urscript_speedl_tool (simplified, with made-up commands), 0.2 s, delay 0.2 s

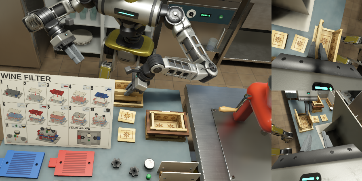R -163 660 716, 67 62 -41, -19 -39 -90, 36. L 53 786 665, -47 88 0, -1 0 100, 11. Base. Camera 883, 9 76 65, 99 -12 0

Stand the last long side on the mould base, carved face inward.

right: speedl(in_tool([0.000, 0.000, 0.000, 0.00, 0.00, 0.00]), a=5)
right: rq_move(172)
left: speedl(in_tool([-0.010, 0.000, 0.029, 0.00, -0.12, 0.00]), a=5)
left: rq_move(255)
set_base([0.000, 0.000, 0.00])
